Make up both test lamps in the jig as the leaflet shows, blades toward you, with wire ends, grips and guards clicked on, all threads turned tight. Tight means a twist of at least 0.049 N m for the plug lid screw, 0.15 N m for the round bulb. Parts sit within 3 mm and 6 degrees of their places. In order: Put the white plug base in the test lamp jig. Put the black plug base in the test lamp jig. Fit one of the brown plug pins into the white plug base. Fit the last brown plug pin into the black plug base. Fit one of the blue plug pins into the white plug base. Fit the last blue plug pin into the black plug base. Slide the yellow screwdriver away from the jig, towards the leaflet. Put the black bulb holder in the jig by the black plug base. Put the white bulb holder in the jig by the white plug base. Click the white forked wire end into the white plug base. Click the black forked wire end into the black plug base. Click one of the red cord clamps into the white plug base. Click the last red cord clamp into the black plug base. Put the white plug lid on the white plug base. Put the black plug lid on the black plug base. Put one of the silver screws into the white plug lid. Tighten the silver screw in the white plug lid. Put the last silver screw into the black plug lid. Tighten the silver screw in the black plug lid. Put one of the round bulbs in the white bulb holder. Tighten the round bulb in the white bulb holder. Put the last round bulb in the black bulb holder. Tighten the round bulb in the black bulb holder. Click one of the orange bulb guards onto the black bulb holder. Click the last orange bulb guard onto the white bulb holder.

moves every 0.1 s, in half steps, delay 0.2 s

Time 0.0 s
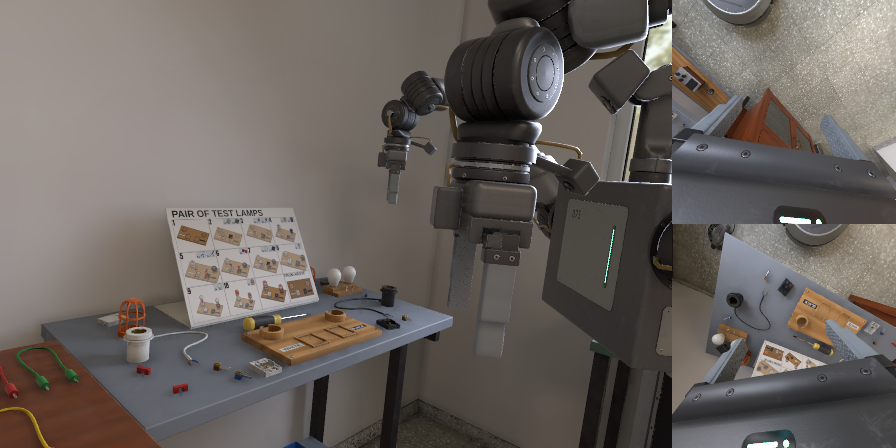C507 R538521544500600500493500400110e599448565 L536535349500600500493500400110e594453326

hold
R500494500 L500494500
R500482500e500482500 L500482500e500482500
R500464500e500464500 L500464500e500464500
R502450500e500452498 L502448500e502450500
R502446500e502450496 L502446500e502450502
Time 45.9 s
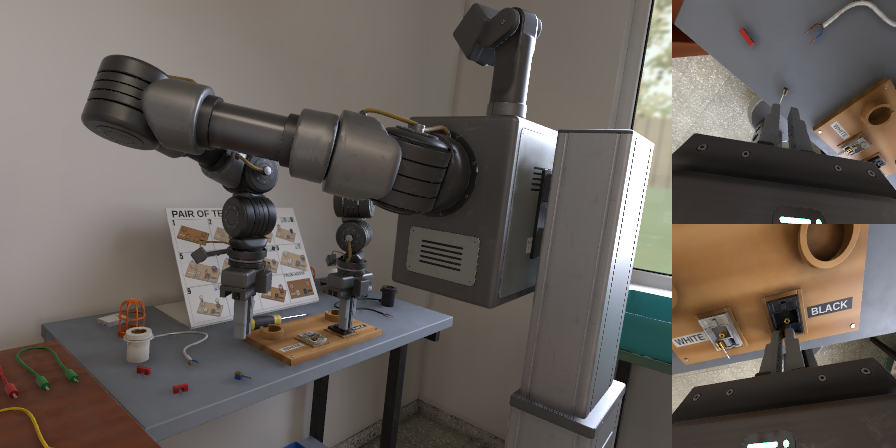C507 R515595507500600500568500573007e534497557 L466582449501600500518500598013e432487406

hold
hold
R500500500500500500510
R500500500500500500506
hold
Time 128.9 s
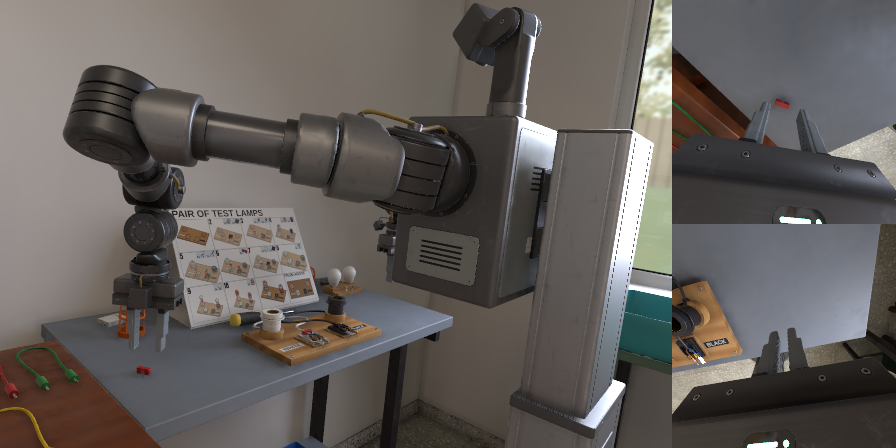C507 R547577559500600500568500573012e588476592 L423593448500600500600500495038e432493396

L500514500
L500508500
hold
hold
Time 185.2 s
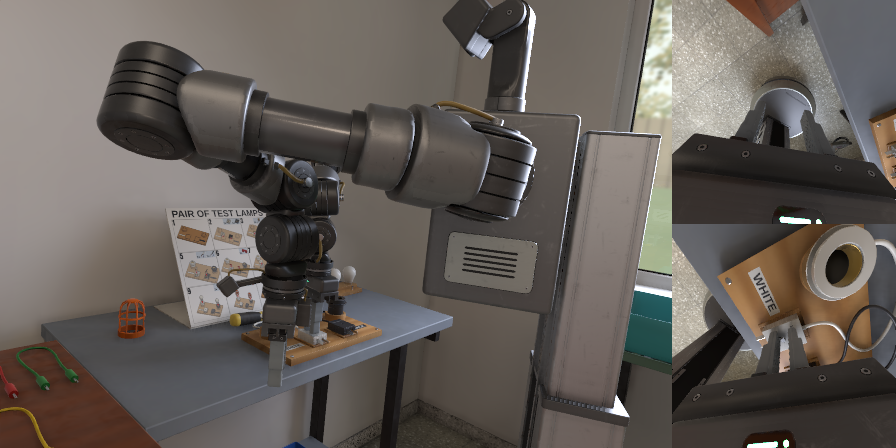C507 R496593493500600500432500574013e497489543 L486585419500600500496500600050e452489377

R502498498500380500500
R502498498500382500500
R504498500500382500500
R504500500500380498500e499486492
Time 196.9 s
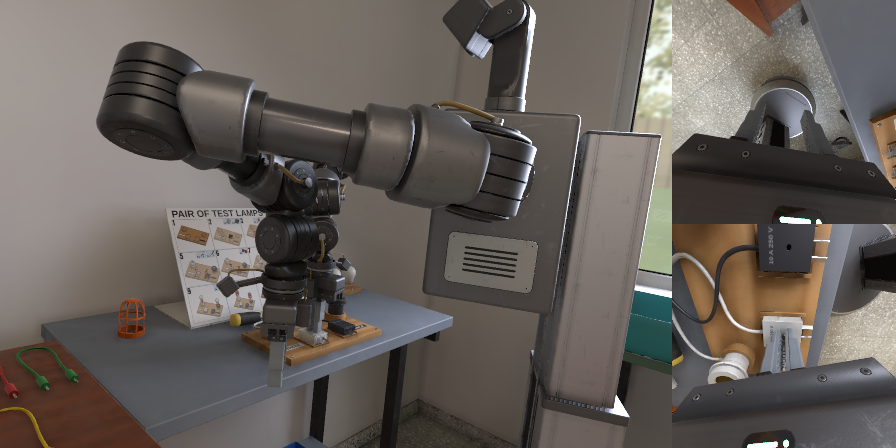C507 R497593493500600500583500445006e498496548 L486585419500600500496500600050e452489377

R502500502500554500500
hold
hold
hold
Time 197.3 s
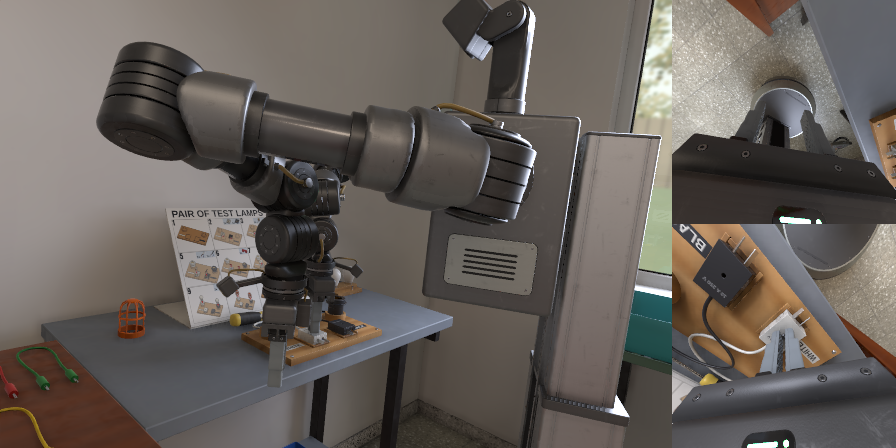C507 R497593494500600499529500404006e498498549 L486585419500600500496500600050e452489377

R500500500502500500510
R500500500502500500507
R500500500500500500500
hold
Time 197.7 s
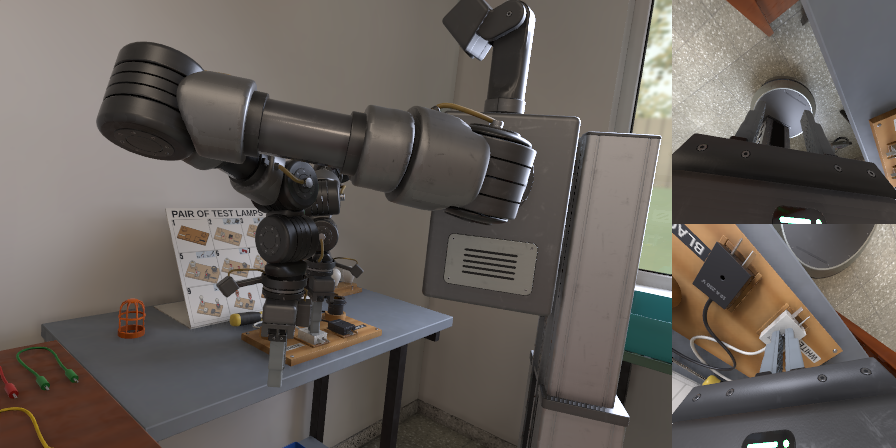C507 R497593494500600500529500404011e498498548 L486585419500600500496500600050e452489377

R500500500500474500500
R500498500500426500500
R502498498500388500500e499488496
R502500498500374500500
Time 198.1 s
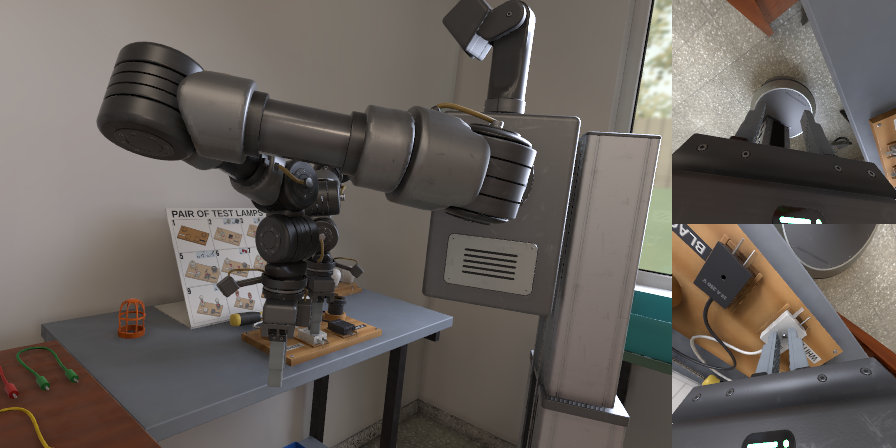C507 R497593494500600500540500408013e498498548 L486585419500600500496500600050e452489377

R502500500500372500500e497484490
R500498500500372500500
R502500500500374500500
R502502500500374500500
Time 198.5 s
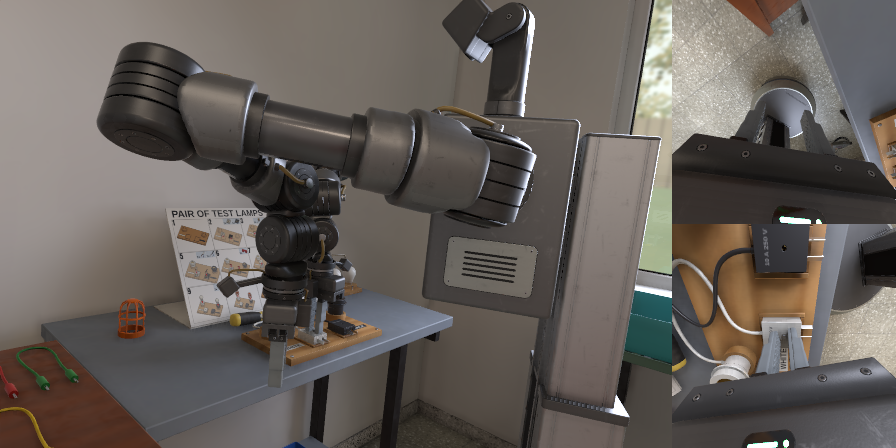C507 R497593494500600500592500461013e498496547 L486585419500600500496500600050e452489377

R502500500500372500500e499488496
R500500502500372500500
R502500500500372500500e497482490
R500498500500372500500
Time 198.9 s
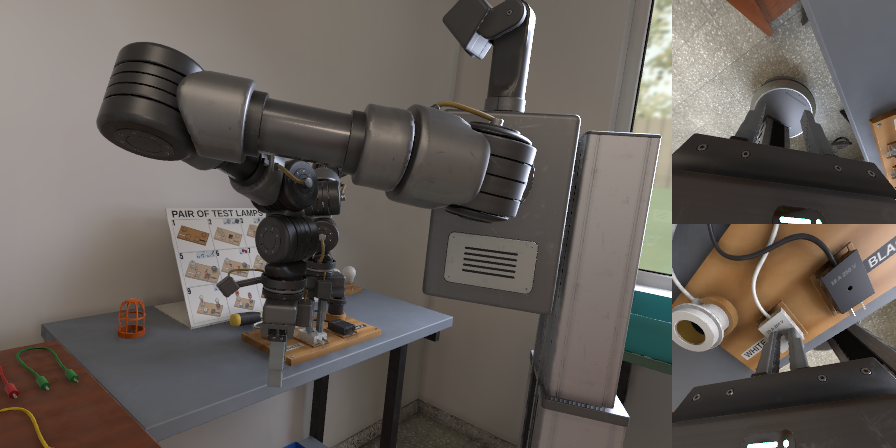C507 R497593494500600500589500546013e498494546 L486585419500600500496500600050e452489377

R500498502500374500500
R500500500500372500500
R502500502500374500500e499484492
R502500502500372500500
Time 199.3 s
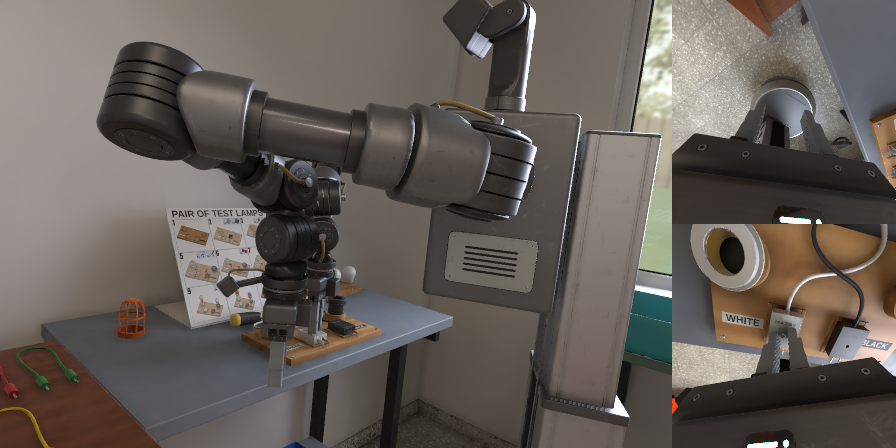C507 R497593494500600500520500598013e497491545 L486585419500600500496500600050e452489377

R500498500500372500500
R500500500500374500500
R498500500498374500500e501488494
R498500500498370500500
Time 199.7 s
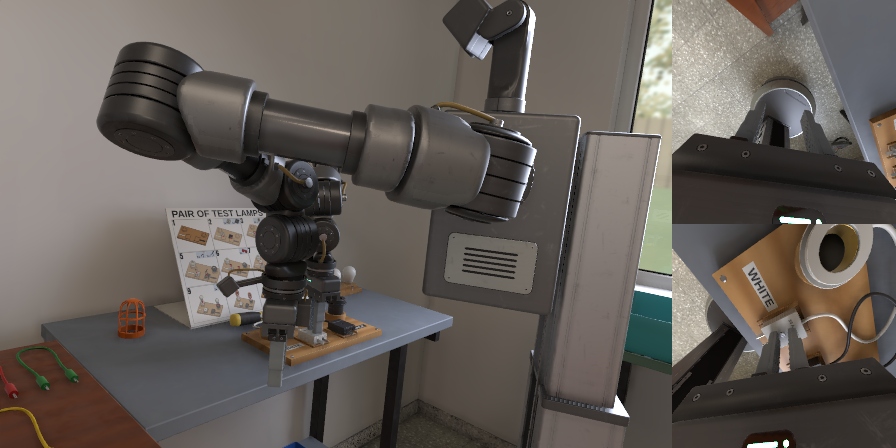C507 R497593494500600501437499578013e497488543 L486585419500600500496500600050e452489377

R498498500500370500500
R500500500500372500500
R500500500500372500500e499486492
R500500500500372500500
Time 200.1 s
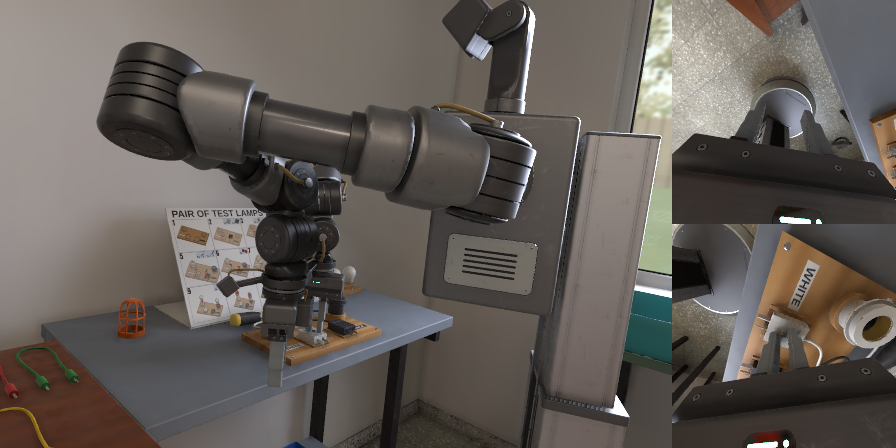C507 R497593494500600500400500501013e497486542 L486585419500600500496500600050e452489377

R500500500500372500500
R500500498500372500500e499486490
R500500500500400500500
R500500500500448500500
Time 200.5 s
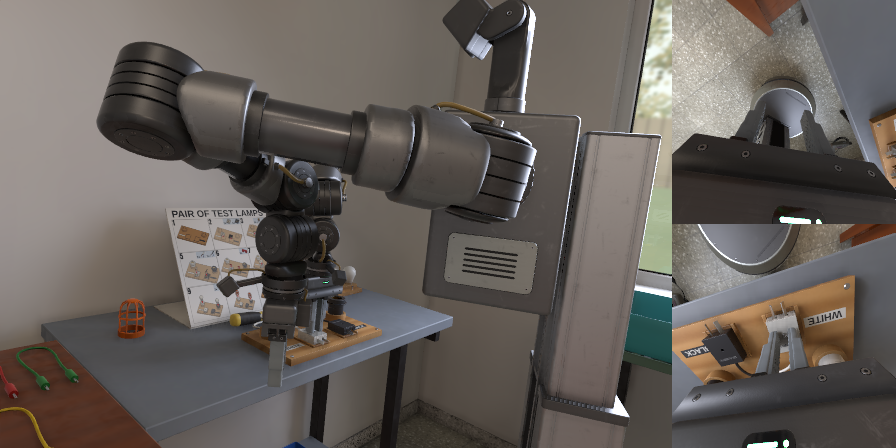C507 R497593494500600500437500423013e497484541 L486585419500600500496500600050e452489377

R500498500500484500500
hold
hold
R500500500500500500487
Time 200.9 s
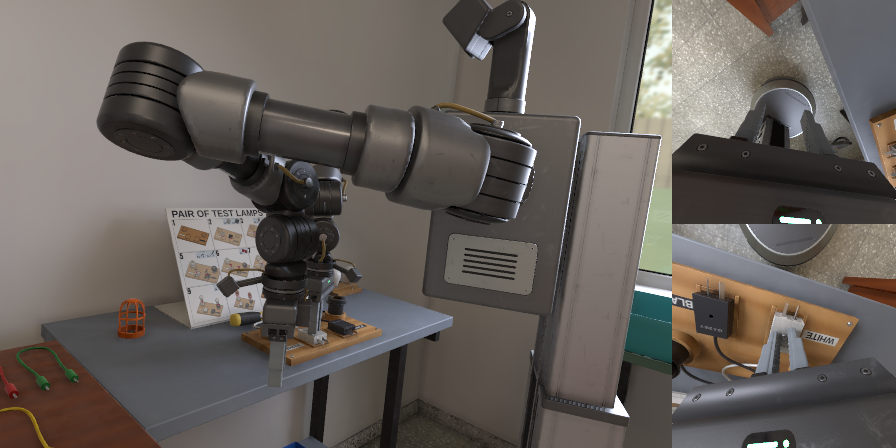C507 R497593494500600500477500403013e497482539 L486585419500600500496500600050e452489377

hold
hold
hold
R500500502500508500500
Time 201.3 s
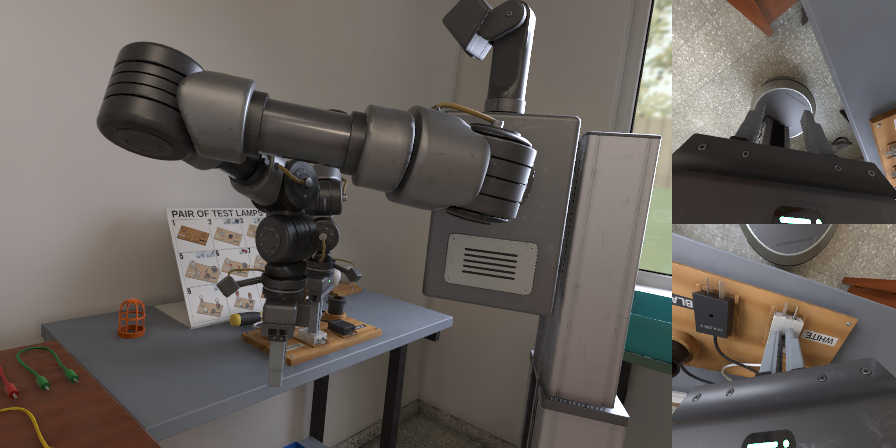C507 R497593494500600500477500403006e497482539 L486585419500600500496500600050e452489377

R502500502500550500500
R502502502500596500500
R502502502500622500500e500510504
R502502502500626498500
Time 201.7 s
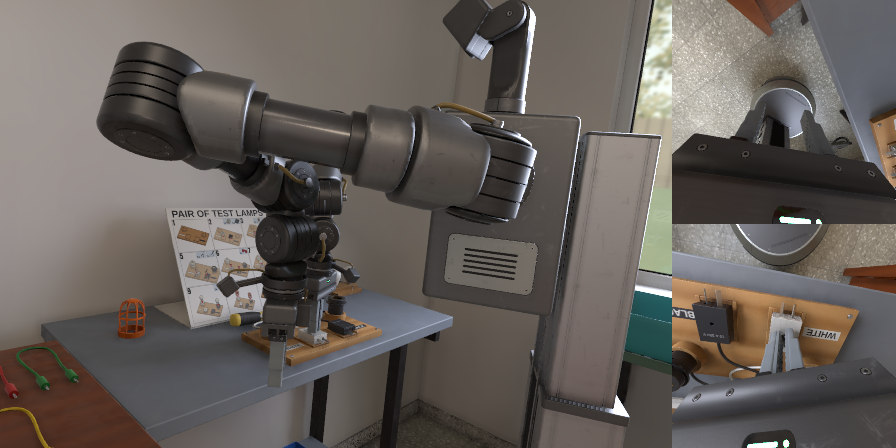C507 R497593494499600500457499410006e497482540 L486585419500600500496500600050e452489377

R502502502500628498500
R502502502502630500500
R502502502502628500500
R502502500500626500500e500510502
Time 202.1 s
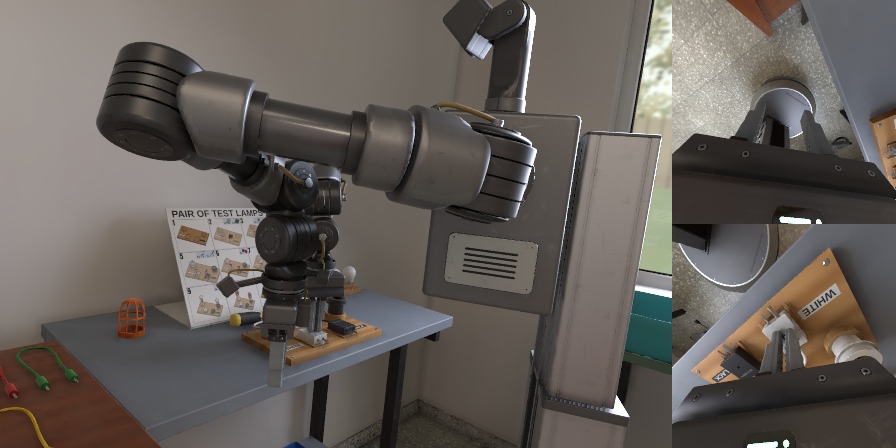C507 R497593494500600500401500486006e497486542 L486585419500600500496500600050e452489377

R502502500500626500500
R502500500500628500500
R502502500500626498500
R502502500500628498500e501514508
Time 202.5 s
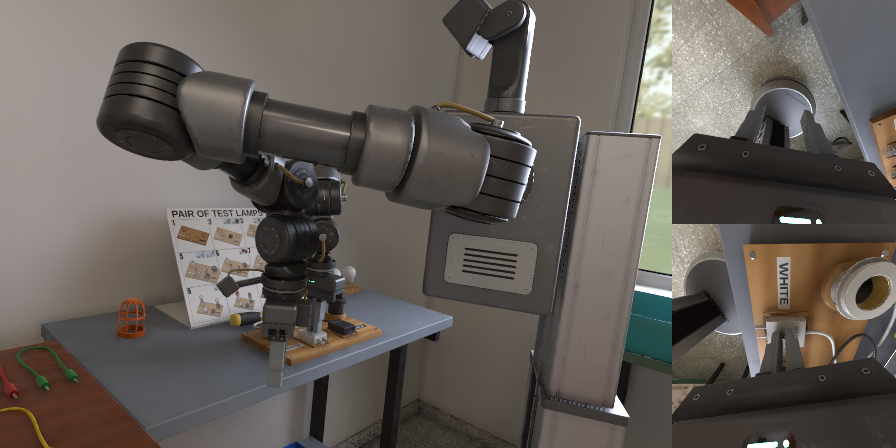C507 R497593494500600500419500559006e497487543 L486585419500600500496500600050e452489377

R502502500500628500500
R502500500502628500500
R502500500500626500500e501510506
R500502500500628498500
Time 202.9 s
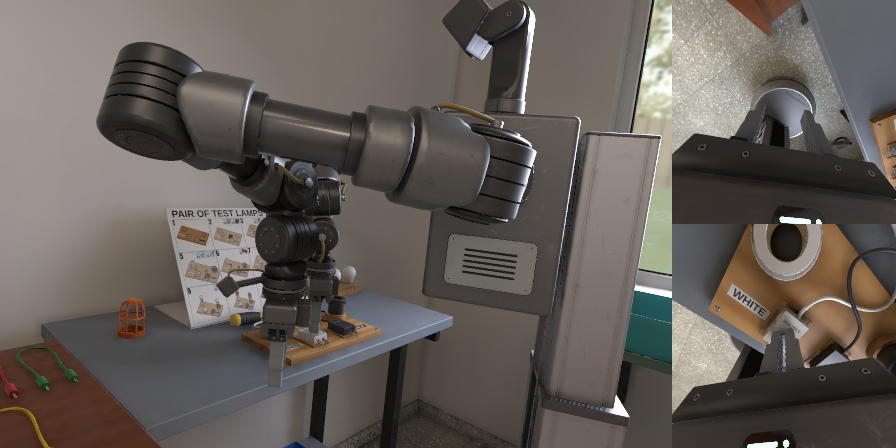C507 R497593494500600500495500600006e497490545 L486585419500600500496500600050e452489377

R500500500500626498500
R500500500500628498500e501512506
R500500502502628500500
R500500502502630500500
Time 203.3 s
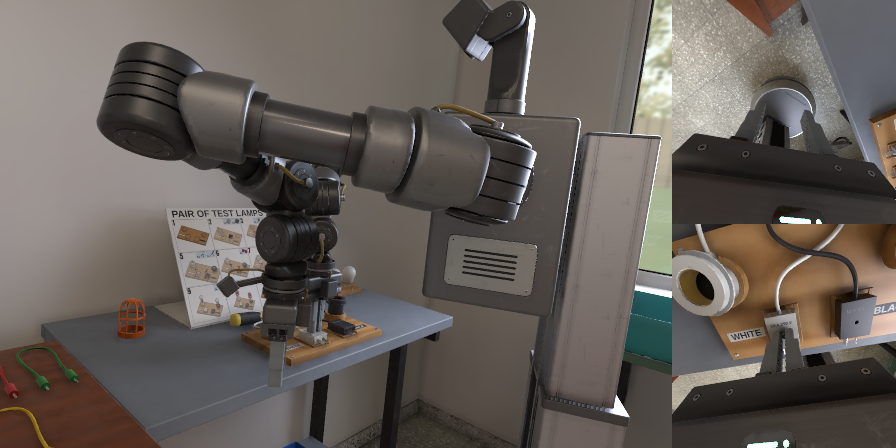C507 R497593493501600500574500568006e498493546 L486585419500600500496500600050e452489377

R500502500500626500500e501512504
R500500502500626500500
R500500502500628500500
R500500502500630500500
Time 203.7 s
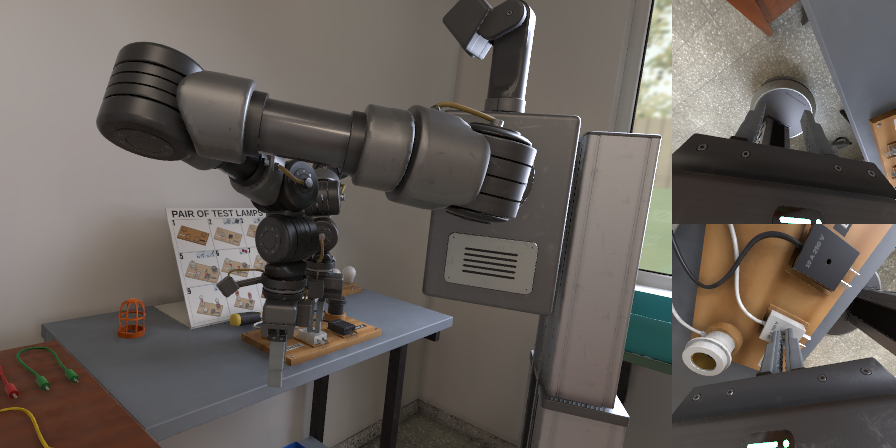C507 R497593494500600500599500486006e498495547 L486585419500600500496500600050e452489377

R500502502500626500500e502510502 Le500498500
R500502502500618500500
R500500502500578500500
R500500502500534500500
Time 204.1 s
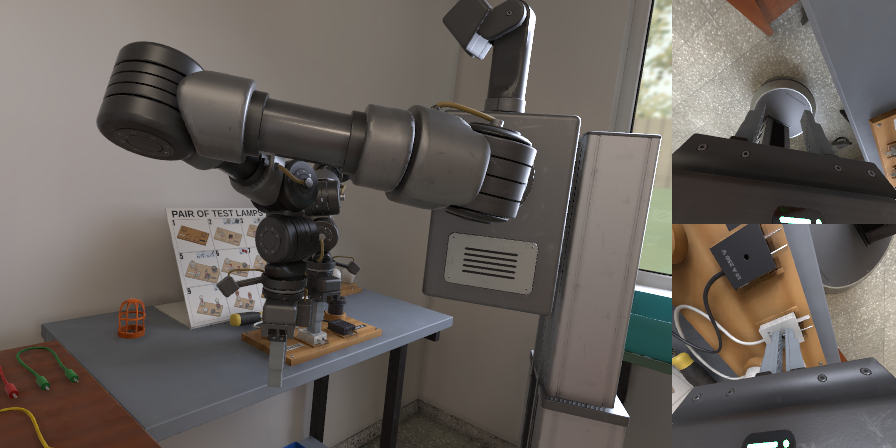C507 R497593494500600500552500415006e498498548 L486585419500600500496500600050e452489377

hold
hold
R500500502502500500510
R500500502502500500507
hold
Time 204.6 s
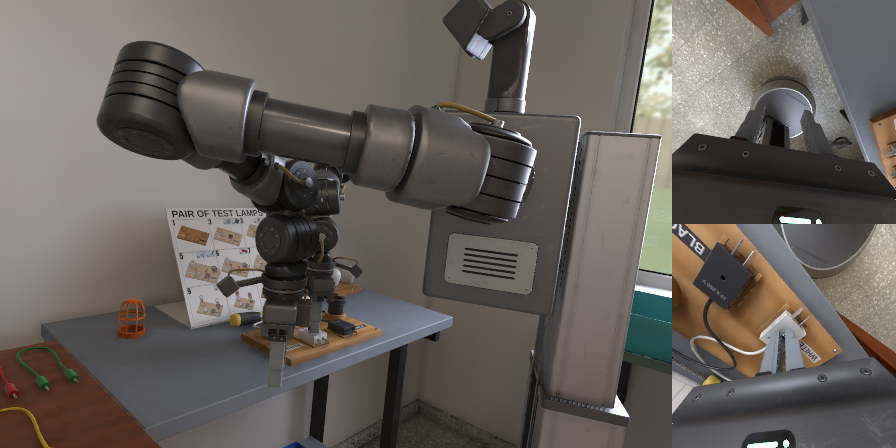C507 R497593494500600499529499404006e498499549 L486585419500600500496500600050e452489377

hold
R500500500500490500500
R502500498500450500500
R502500498500406500500
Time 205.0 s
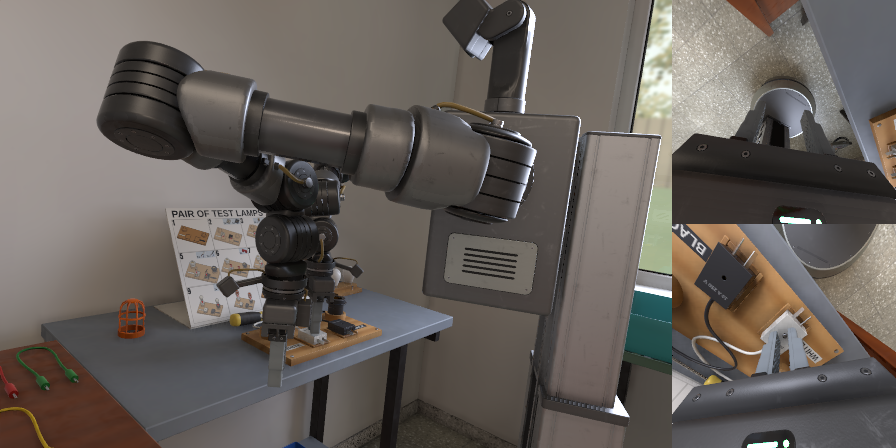C507 R497593494500600500529500404013e498498548 L486585419500600500496500600050e452489377

R500500498500380500500e498488498
R500500500500374500500
R500500500500372500500e497480492
R502500498500372498500
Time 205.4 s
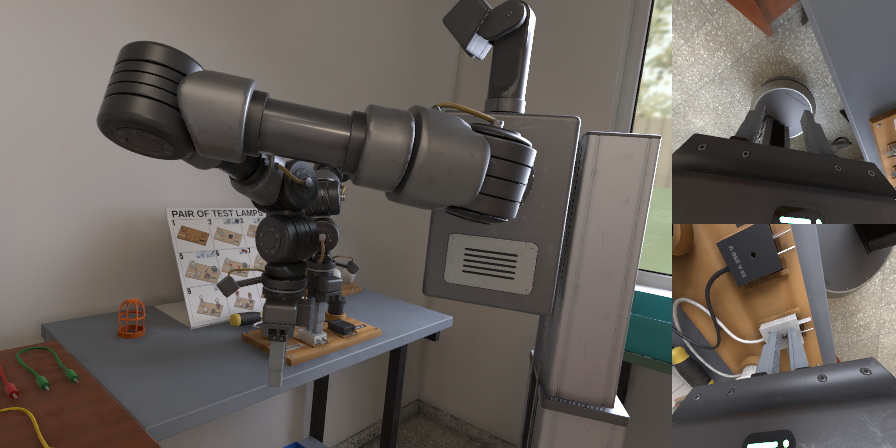C507 R497593494500600500574500433013e498498548 L486585419500600500496500600050e452489377

R500500500500372500500
R500500498500372500500
R500500500500370500500
R502500500500372500500e497482490
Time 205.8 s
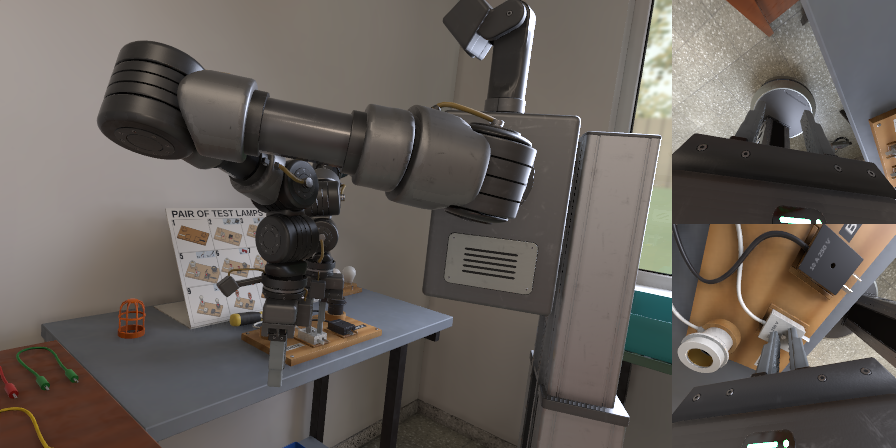C507 R497593494500600500599500514013e498495546 L486585419500600500496500600050e452489377

R502500500500372500500
R502500500500374500500
R500500500500372500500
R500500500500372500500e499486494
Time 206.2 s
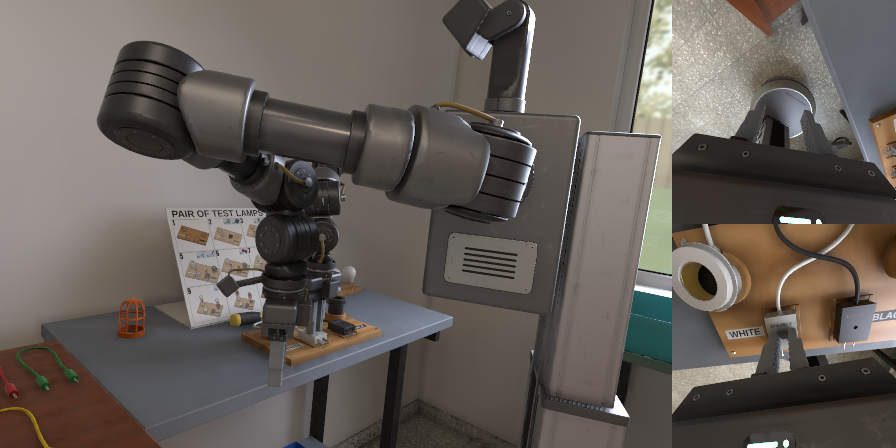C507 R497593494500600500552499586013e497492545 L486585419500600500496500600050e452489377

R500500500500372500500
R502498500500372498500
R502500500500372500500e499488492
R500500502500372500500
